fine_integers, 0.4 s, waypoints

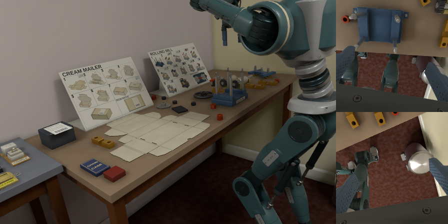R 303 -436 329, 0 0 -100, 0 -100 0, 110. L 412 -64 311, 0 0 -100, 0 -100 0, 110. Base. Camera -504 1062 471, 76 -55 -34, -61 -78 -10
30281,-43588,32889,-31399,-2,8,11000,41245,-6439,31133,-31402,-22,15,11000,0,0,0

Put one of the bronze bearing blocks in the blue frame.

30217,-43481,32958,-31417,-2,2,11000,41185,-6329,31166,-31420,-22,-4,11000,4762,-3135,-491
